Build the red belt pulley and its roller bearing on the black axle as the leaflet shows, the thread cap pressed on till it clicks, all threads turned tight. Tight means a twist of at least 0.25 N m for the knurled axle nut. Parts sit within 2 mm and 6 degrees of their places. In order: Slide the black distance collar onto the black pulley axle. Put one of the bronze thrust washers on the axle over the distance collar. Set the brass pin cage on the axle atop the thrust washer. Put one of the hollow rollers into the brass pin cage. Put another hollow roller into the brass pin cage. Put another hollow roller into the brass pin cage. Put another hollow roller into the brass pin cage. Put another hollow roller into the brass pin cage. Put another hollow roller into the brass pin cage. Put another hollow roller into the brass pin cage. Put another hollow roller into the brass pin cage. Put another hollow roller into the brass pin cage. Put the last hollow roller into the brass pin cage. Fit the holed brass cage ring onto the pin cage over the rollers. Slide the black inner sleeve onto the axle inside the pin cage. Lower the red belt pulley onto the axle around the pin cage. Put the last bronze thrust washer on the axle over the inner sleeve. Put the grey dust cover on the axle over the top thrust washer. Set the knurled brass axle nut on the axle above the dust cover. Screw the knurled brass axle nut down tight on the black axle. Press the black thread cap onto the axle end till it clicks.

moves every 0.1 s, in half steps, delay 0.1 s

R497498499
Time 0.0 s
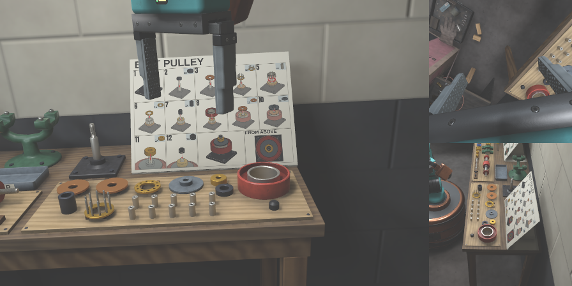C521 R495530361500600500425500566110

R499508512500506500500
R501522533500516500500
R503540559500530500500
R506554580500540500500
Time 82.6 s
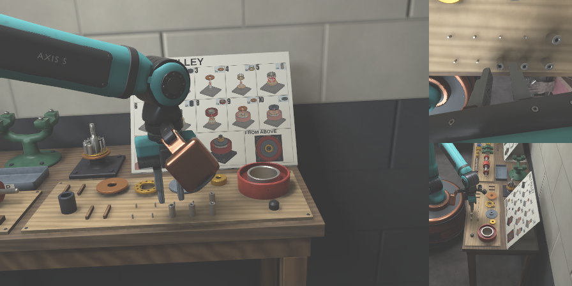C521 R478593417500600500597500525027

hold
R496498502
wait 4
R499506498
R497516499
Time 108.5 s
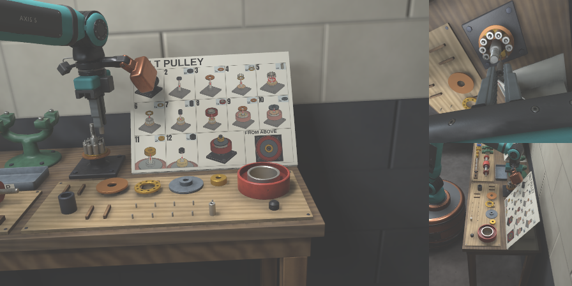C521 R428576484500600500514500599012

R501532497
R499532498
R499526498
hold
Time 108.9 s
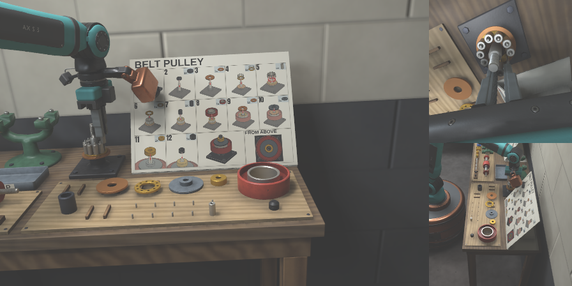C521 R428582484500600500514500599012

hold
hold
hold
R501498497500500500510
R501498497500500500507
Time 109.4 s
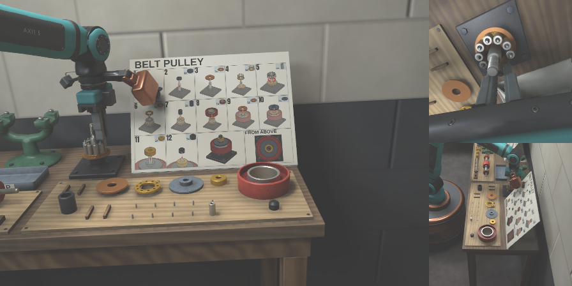C521 R428583484500600500514500599012

hold
hold
R499484498
R499458498
R501432497
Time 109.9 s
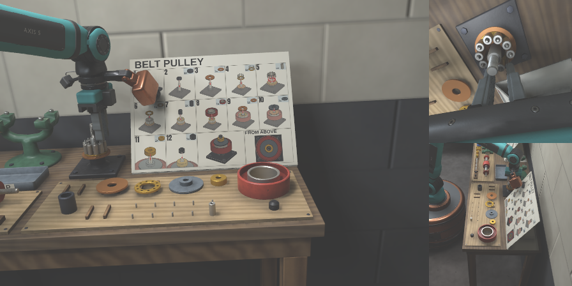C521 R428582484500600500514500599019

R504412494
R519418479
R544436458
R571464433
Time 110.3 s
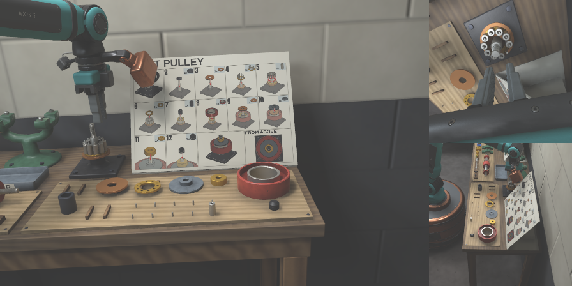C521 R430569482500600500514500599019

R591486414500502500500
R600504405500502500508
R602514404
R602522404
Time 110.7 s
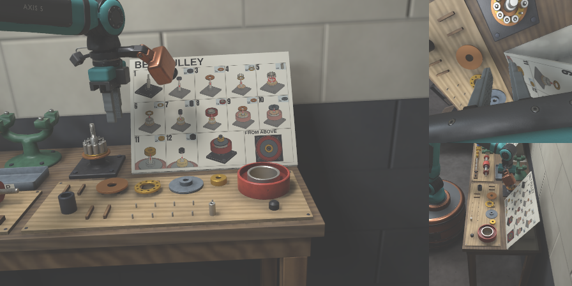C521 R445569468499600500515500599027

R602526404
R602528404
R604526403501502497500
R602528404
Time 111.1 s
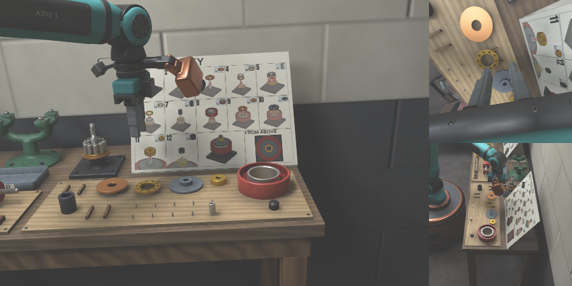C521 R460573455499600500515500599027

R602528404
R602528404
R602530404
R603528406
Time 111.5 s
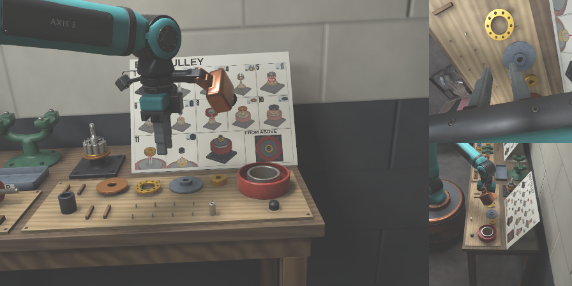C521 R476577439500600501516499599027

R601530407499502498500
R596534410
R587544418
R568554435
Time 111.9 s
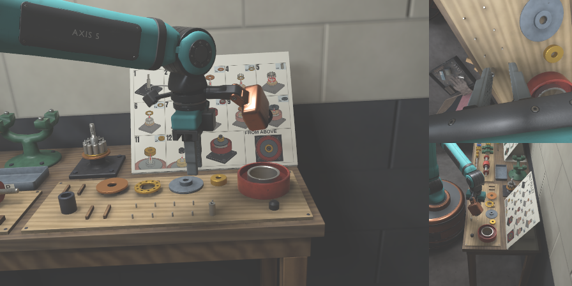C521 R492583424500600501517499599027

R542560459
R521552479
R505532493
hold
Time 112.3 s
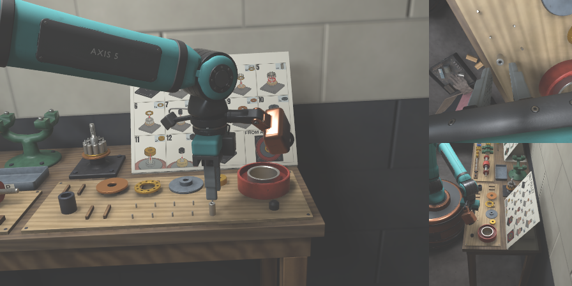C521 R499592417500600501517499599027

hold
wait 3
R496498502
hold
R496498502
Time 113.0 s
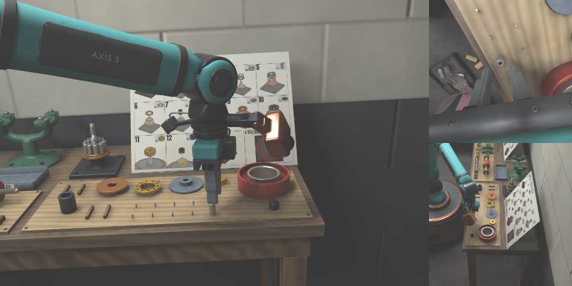C521 R500593417500600501517499599027

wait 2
R498506501
R498516501
R496524502
R497524499
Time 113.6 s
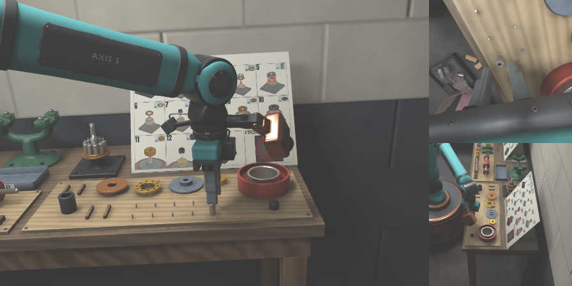C521 R499594418500600501517499599027

R497516499
hold
hold
hold
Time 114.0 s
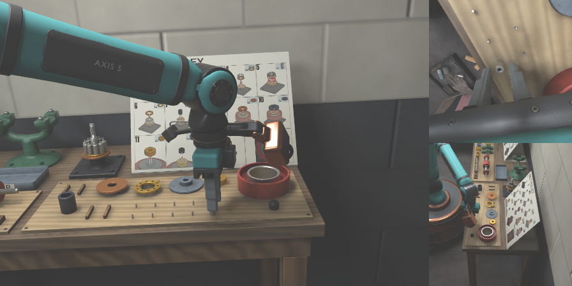C521 R499598418500600501517499599027

R498498501500500500473
hold
hold
hold
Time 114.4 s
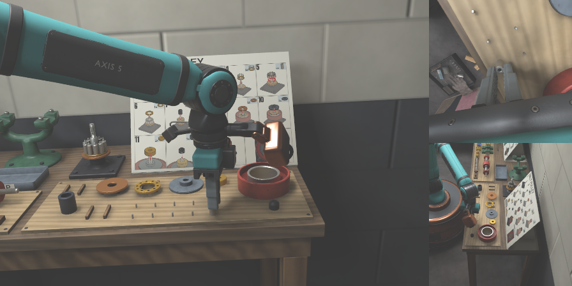C521 R499598418500600500517500599012

R497492499
R497472499
R497448499
R495424503
R488414508
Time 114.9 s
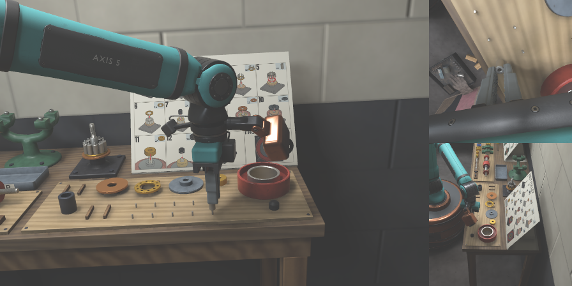C521 R499593418500600501517499599012

R470418529
R446432549
R424450572
R410462583500502500500
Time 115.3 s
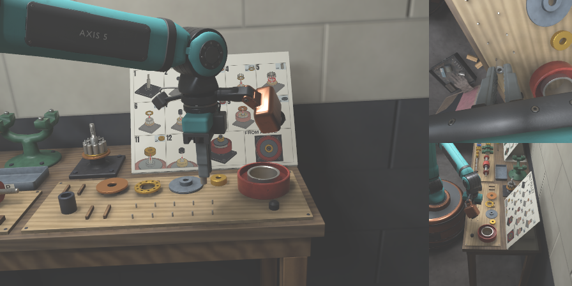C521 R494581423501600500517499599012

R404468589
R402468590
R401470592
R401470592
